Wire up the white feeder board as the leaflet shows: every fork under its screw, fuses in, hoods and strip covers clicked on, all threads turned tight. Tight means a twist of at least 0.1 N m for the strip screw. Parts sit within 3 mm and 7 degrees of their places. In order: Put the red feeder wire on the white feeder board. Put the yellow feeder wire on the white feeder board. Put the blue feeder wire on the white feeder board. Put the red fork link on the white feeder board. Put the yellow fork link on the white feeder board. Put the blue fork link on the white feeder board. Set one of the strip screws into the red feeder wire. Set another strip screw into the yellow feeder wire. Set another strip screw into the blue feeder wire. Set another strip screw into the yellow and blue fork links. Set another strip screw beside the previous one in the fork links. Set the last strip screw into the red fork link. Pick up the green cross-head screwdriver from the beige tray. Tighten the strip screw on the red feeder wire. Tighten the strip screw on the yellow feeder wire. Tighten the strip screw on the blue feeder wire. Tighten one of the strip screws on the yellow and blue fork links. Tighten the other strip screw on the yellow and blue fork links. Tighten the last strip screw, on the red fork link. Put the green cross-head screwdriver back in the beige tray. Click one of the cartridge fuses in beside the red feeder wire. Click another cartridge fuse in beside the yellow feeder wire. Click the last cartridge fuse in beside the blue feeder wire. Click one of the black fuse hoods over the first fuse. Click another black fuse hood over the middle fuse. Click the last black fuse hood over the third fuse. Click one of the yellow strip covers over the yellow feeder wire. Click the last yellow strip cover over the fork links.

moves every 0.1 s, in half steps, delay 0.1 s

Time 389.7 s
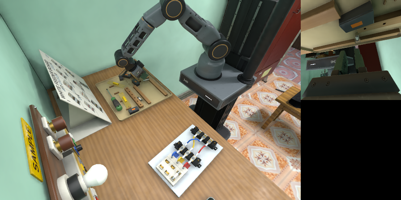C546 R495658452558577527457501590021e526557443

R494528518
hold
R497502500
hold
R500502500
R509510504
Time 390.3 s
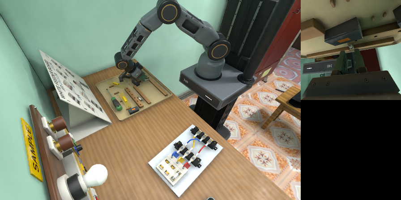C546 R494663456558576528456501590021e522562445

R517522508
R518526509500500503500
R518524509
R511514506
hold
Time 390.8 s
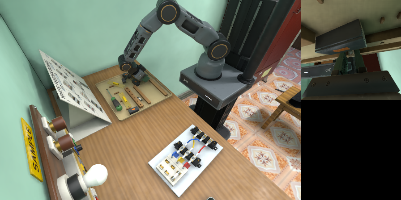C546 R498668458557577528456500590021e522563446

hold
R500500500500500500494
hold
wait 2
R500500500500500500495
hold
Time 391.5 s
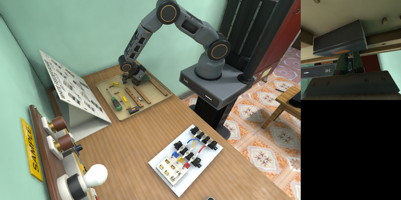C546 R498668458557577528456500590015e522563446

R500500500500500500497
hold
hold
R500500500500500500497
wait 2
R500474500
R502450494
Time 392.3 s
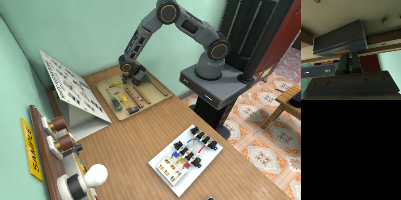C546 R498668458557577528456500590009e522563446

R505438474500498500500
R509442452500494500500
R509452439500476500500
R512462434501456498500
R511472433501446498500
